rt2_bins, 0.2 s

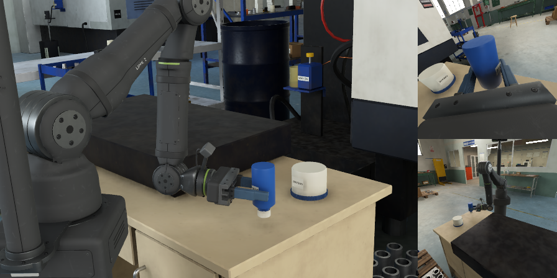R 200 -396 85, -22 -97 -9, -98 22 0, 51. Camera -909 -367 542, 95 8 -29, 7 -100 -5

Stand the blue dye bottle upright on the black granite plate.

0 128 128 139 128 128 128 150
